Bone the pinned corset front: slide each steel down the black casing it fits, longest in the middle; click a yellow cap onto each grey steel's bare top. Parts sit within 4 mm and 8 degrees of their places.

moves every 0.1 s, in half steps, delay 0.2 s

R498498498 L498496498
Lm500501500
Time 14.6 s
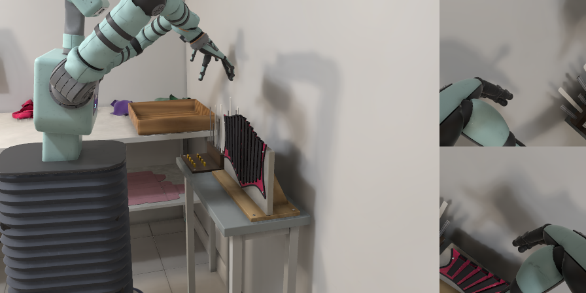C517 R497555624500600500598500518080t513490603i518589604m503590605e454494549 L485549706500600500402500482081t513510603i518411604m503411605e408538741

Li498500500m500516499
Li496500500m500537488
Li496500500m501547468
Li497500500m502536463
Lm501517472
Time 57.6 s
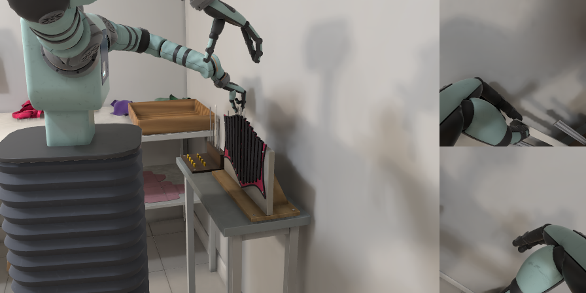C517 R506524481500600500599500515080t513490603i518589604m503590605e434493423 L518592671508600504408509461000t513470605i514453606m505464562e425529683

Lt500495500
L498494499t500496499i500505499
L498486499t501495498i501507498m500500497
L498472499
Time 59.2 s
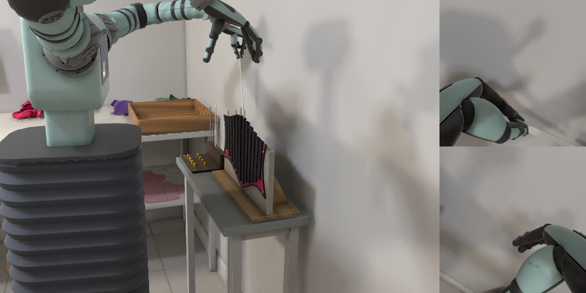C517 R506524481500600500599500515080t513490603i518589604m503590605e434493423 L518536661509600504408509461000t513468605i514458605m505463556e426506682

L501428418502500501500
L502440409
L502450402
L502460399
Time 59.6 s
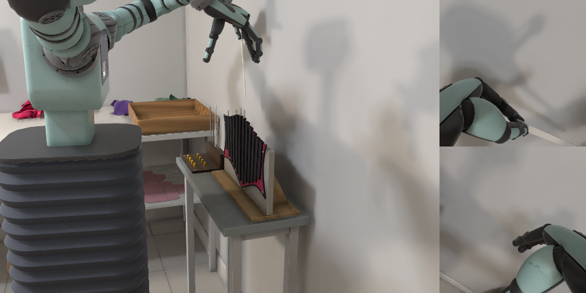C517 R506524481500600500599500515080t513490603i518589604m503590605e434493423 L519521644508600504408509461000t513468605i514458605m505463556e437500677

L502472395
L502480395
L501488393
L502494392500502500500
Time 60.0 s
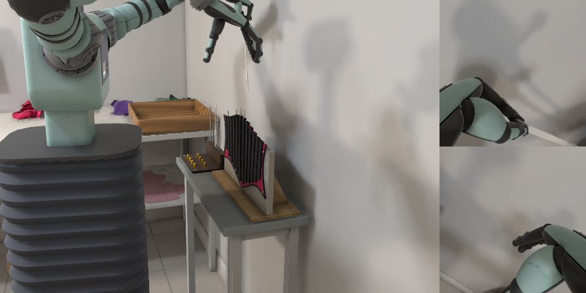C517 R506524481500600500599500515080t513490603i518589604m503590605e434493423 L520514621508600505408509461000t513468605i514458605m505463556e451493667

L502498392
L501502396500500500500
L500514408500500500500
L501528425
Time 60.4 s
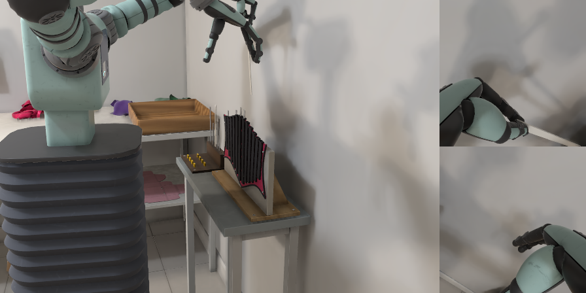C517 R506524481500600500599500515080t513490603i518589604m503590605e434493423 L521514597508600505408509462000t513468605i514458605m505463556e462486651

L499544448
L498554472
L496544488e516526491
L496528499e510524500
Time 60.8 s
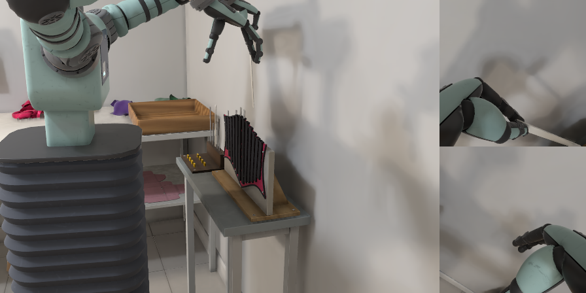C517 R506524481500600500599500515080t513490603i518589604m503590605e434493423 L522524584508600506408509462000t513468605i514458605m505463556e468488642

L496512502
hold
hold
hold
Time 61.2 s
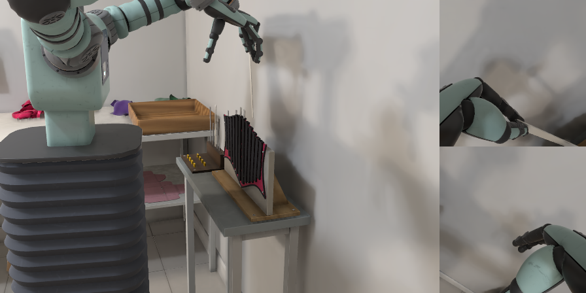C517 R506524481500600500599500515080t513490603i518589604m503590605e434494423 L522528584508600505408509462000t513468605i514458605m505463556e469491642

hold
L498498503
L498498506
L497500508
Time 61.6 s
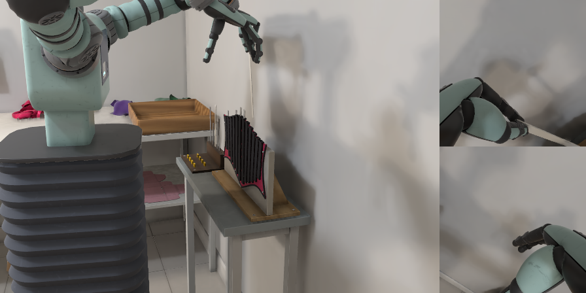C517 R506524481500600500599500515080t513490603i518589604m503590605e434494423 L522528583508600505408509462000t513468605i514458605m505463556e469491642

hold
hold
L496496502
hold
L494496501
